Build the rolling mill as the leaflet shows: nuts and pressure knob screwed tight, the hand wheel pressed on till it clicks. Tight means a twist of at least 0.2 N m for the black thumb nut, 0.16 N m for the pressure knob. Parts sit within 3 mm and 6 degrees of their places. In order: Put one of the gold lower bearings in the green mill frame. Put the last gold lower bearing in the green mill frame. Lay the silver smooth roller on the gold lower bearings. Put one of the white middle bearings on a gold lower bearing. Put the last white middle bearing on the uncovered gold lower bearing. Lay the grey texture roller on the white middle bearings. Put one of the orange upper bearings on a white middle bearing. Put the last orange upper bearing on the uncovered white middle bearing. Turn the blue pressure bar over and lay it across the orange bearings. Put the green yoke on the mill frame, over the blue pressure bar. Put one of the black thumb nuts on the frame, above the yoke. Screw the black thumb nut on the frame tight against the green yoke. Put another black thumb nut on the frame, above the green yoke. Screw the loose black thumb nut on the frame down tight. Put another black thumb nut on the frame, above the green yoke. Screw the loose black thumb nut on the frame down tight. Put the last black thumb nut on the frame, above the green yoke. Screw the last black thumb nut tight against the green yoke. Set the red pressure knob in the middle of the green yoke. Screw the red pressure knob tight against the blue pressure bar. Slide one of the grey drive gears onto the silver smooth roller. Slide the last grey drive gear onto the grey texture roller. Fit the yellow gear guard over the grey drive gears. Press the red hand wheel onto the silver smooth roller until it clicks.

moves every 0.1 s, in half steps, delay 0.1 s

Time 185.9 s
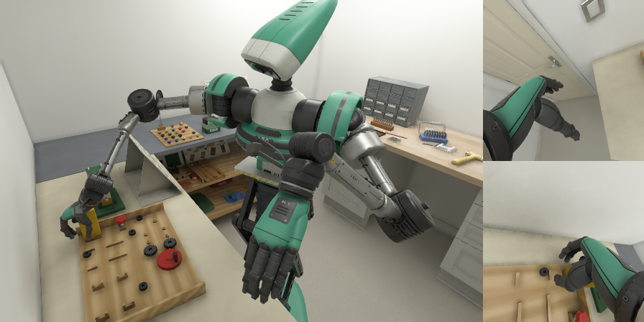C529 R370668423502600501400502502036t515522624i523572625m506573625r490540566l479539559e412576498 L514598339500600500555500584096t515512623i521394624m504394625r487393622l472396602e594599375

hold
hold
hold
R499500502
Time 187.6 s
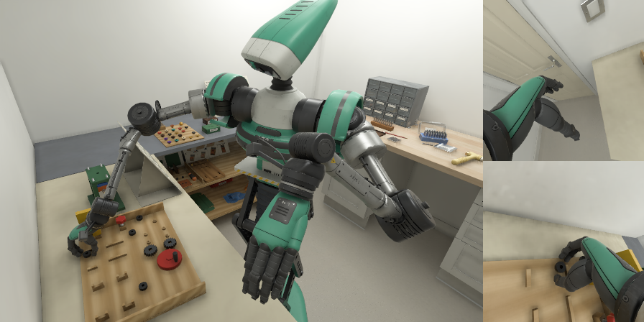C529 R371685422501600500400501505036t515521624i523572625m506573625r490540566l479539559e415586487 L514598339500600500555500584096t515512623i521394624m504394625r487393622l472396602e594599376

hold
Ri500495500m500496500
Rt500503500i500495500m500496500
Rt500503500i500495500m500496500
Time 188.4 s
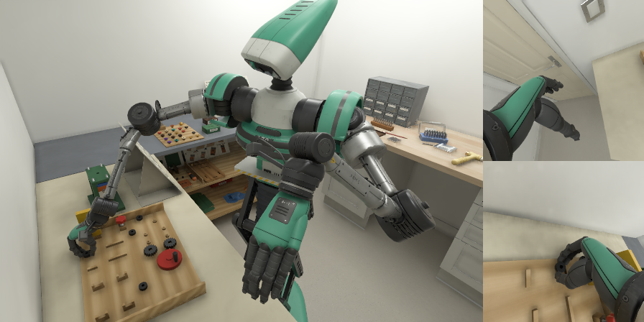C529 R370685422501600500400501505021t515528624i524563626m506565625r490540566l479539559e415586487 L514598339500600500555500584096t515512623i521394624m504394625r487393622l472396602e594599376

Rt505536484i497481492m499484492
Rt505537482i496478491m499482491r500500497l501500497
Rt505530487i497479492m500484493r500500497
R502494501t505528488i497480492r500500497l501501498
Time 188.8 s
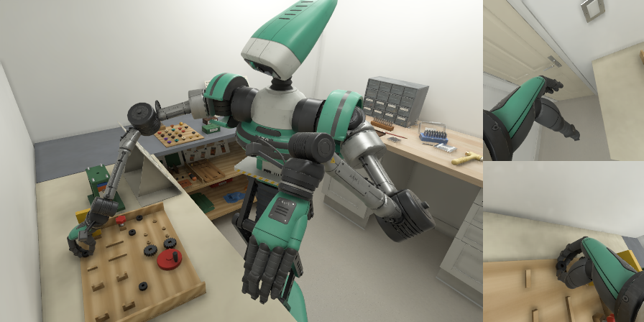C529 R370685422501600500400501505016t513533623i523563625m505564624r490540563l479539557e415586487 L514598339500600500555500584096t515512623i521394624m504394625r487393622l472396602e594599376

R502486501i497481493r500500497l501501498
R500468500t506526490i496483494m499486494r500500497l500500498
R500448500l500500498
R500448500r500501497l500500498
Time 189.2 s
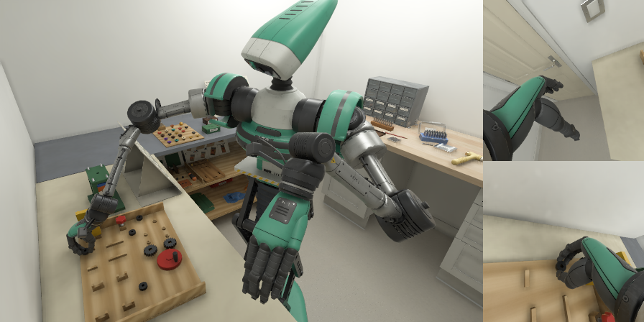C529 R370681422501600500400501505016t514532623i525562625m507563624r490540559l479540554e414584489 L514598339500600500555500584096t515512623i521394624m504394625r487393622l472396602e594599376

R500470500t506529488i496482493l500501498
Rt506528488i496483493l500501498
R500498500t505527489m499488495r499501499
Rt505527489l500501499
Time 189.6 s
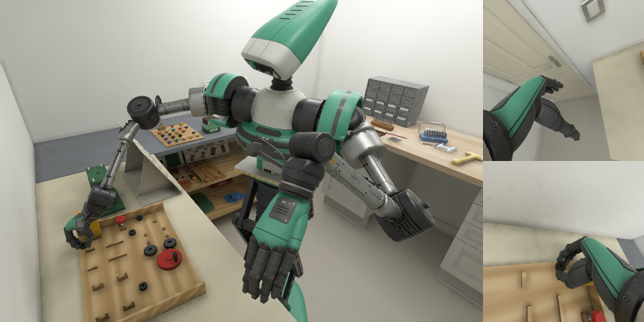C529 R370675422501600500400501505016t515531624i525562625m506562624r490541557l478541552e413581492 L514598339500600500555500584096t515512623i521394624m504394625r487393622l472396602e594599376

hold
Rr500501499
R499476506500488500500
R500434513500464500500e492462565
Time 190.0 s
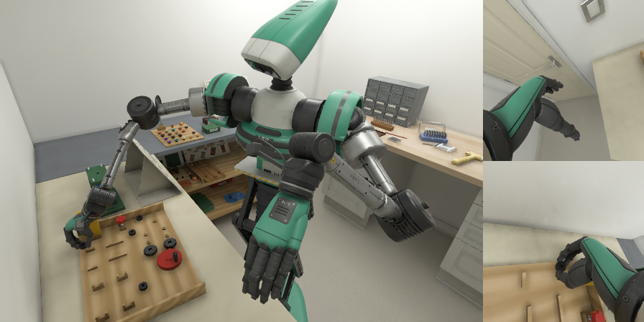C529 R371675422501600501400501504016t515531624i525562625m506562624r490542556l478542551e413581492 L514598339500600500555500584096t515512623i521394624m504394625r487393622l472396602e594599376

R497400519500446500500t505529488i496482493e494450593
R497390523500440500500e502456604
R499396529501438498500t506533485i496480492m499486494e511468604
R498406535501438498500t506537482i496478491m499484493
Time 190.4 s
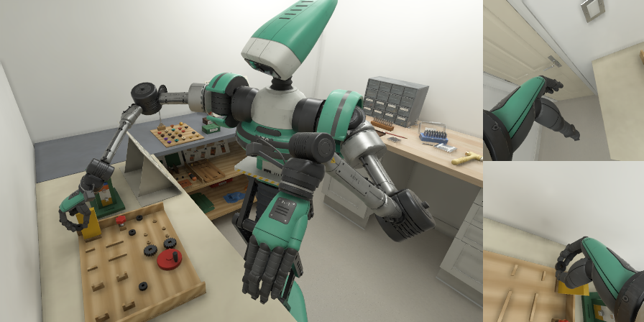C529 R370655426500600501405500467016t515531624i524562625m506562624r490543556l478542551e412573508 L514598339500600500555500584096t515512623i521394624m504394625r487393622l472396602e594599376

R495420547499438497500t506538480i497477490m500484492
R493442563499438497500
R492464583498440499500t505538481
R491482598500440500500
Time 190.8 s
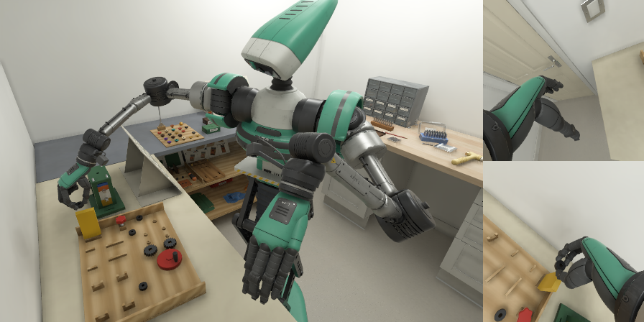C529 R369640437501600501429501430014t515533623i529561625m506562624r490543556l478542551e417571529 L514598339500600500555500584096t515512623i521394624m504394625r487393622l472396602e594599376

R490494609501440498500
R488498613499438497500t508536481i490478490m499483492
R489500615499438497500
R488498617498436499500
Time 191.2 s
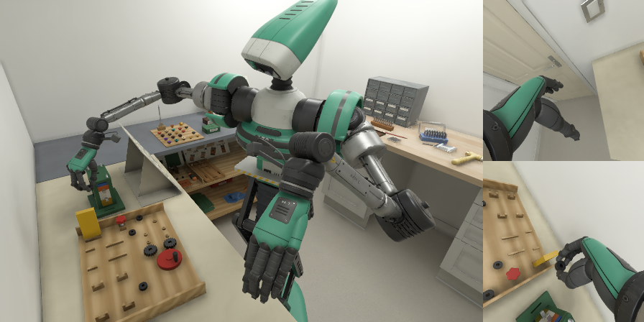C529 R367638460500600501465501406015t514532623i525563626m506562624r490543556l478542551e426574544 L514598340500600500555500584096t515512623i521394624m504394625r487393622l472396602e594599376

R490500618499434497500
R489504620501432498500m500486493e504510502
R491514607501440498500e494508490
R492526583501454498500t498537481i499473488m500489494
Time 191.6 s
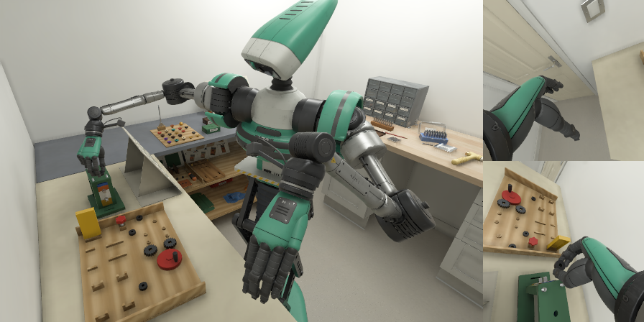C529 R364639484499600500511500401015t523532623i520565626m506559623r490543556l478542551e430576548 L514598339500600500555500584096t515512623i521394624m504394625r487393622l472396602e594599376

R495526551501470498500t496537481
R499518524501486498500t495534484i496475489m500490495
Rt500526489i489483493m499490495r500501499
Rt506521491i492489495m499483492
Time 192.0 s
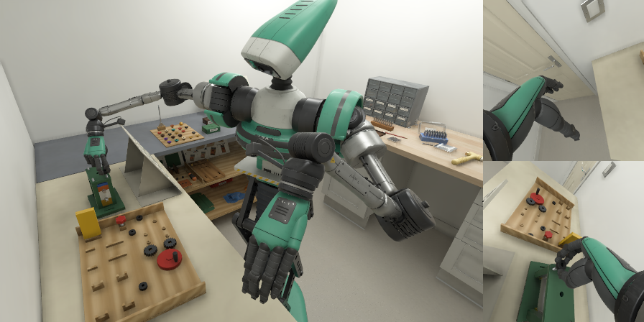C529 R363643493500600500529500404012t510536622i527557624m506567626r490543556l478542551e428576546 L514598339500600500555500584096t515512623i521394624m504394625r487393622l472396602e595599376

R500498500503500499500t512521492i496489496m499478490
hold
hold
R503510504t507525490m501483492
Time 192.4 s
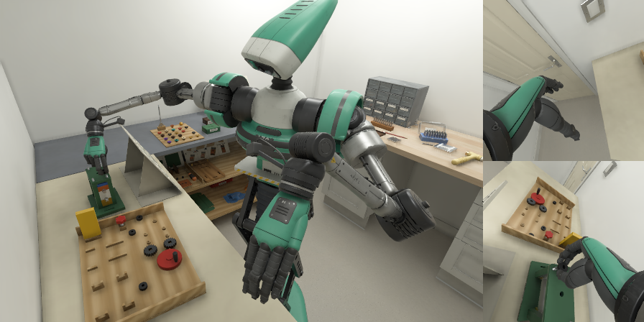C529 R363643493501600501529501404013t516533623i523557624m505564625r490543555l478542551e427576545 L514598339500600500555500584096t515512623i521394624m504394625r487393622l472396602e594599376

R505520507
R504518506t500518492i499490496m500497500
R500510500t501521490i499487495m500497500
R499506497t497492505i502502502m501506507r500497511l501497509
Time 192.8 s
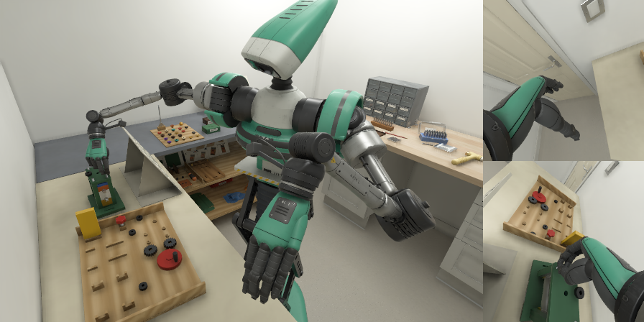C529 R364646494501600501529501404000t518546620i522555623m506549619r490543555l478542551e427576546 L514598339500600500555500584096t515512623i521394624m504394625r487393622l472396602e594599376

R499506497t497493505i501500502m501505506
R500506500t497496504i500498501m500503505
R502510501t498497501i500496500m500499502
Rt500507498i499496499m500498499
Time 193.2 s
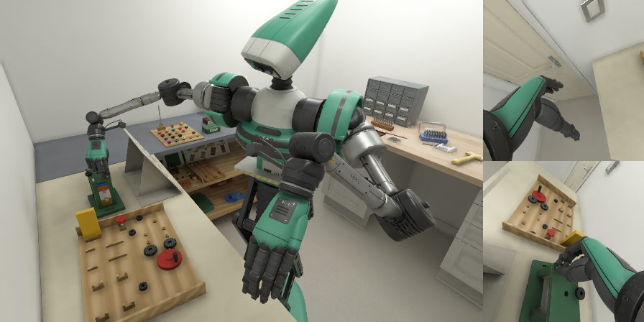C529 R364647494501600501529501404000t516540625i524554626m506553625r490540566l479539560e427576545 L514598339500600500555500584096t515512623i521394624m504394625r487393622l472396602e594599376

Rt500508497r500500498l500500499
Rt500511497i499497499m500496498l500501498
Rt500512496i499496498r500500497
R497498501500502500500l500500498
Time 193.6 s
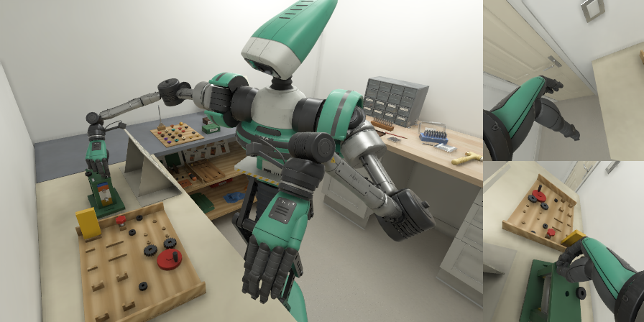C529 R364648494500600501529501404000t515540625i523552625m506553625r490540564l479539558e427576545 L514598339500600500555500584096t515512623i521394624m504394625r487393622l472396602e594599376

R470476503500518500500t500504498i500502500m500501499r500500499l501500500
R435454505500538500500t500491500i501512501m500512500r500500502l500500501
R405462506499548502500t499479501i501515500m500516500l500500502
R401484506500544500500t499479501i500516500m500517501r500500502
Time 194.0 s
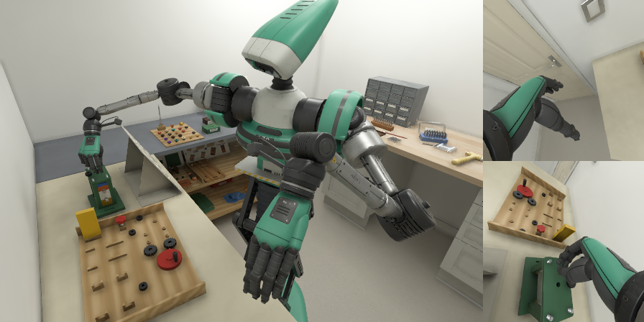C529 R355642495501600501512501401006t516538624i524559625m507559624r490540564l479539558e425575543 L514598339500600500555500584096t515512623i521394624m504394625r487393622l472396602e595599376

R431496503500528500500
R471498499501512503500t500495500r500500501
R496500500
hold
